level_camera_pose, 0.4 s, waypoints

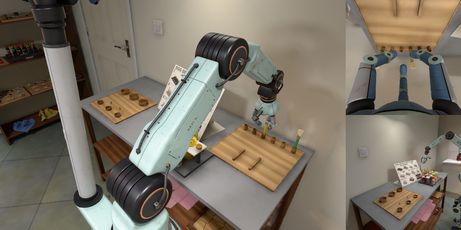R 397 588 804, 22 95 21, -25 -15 96, 34, tips 0 -25 147, 21 12 147, -22 13 147. Base. Camera 1596, -1 55 83, 100 2 0
R599647451522595521475485596034t500500500i500500500m500500500 B500500500

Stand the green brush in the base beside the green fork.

R640652450525594524474482595034i499500500
